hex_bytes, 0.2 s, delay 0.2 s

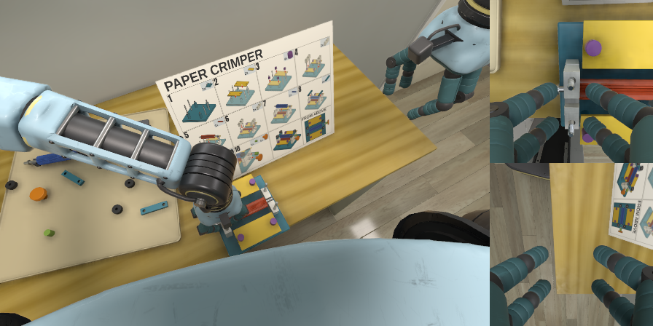R 273 299 275, 0 100 0, -45 0 89, 40, tips 19 -28 131, 19 28 131, -19 28 131, -19 -28 132. L -52 514 129, -1 100 -1, 91 1 42, 24, tips 19 20 130, 19 -20 131, -19 -20 130, -19 20 131. Base. Head -13 63. Camera 604, 0 89 45, 100 0 0

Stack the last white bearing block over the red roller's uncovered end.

8058017FE800800800A548008008008008008008008008008008008009EE6AA84C7F8801762C12800800800800800800800800800800800800800800800800800
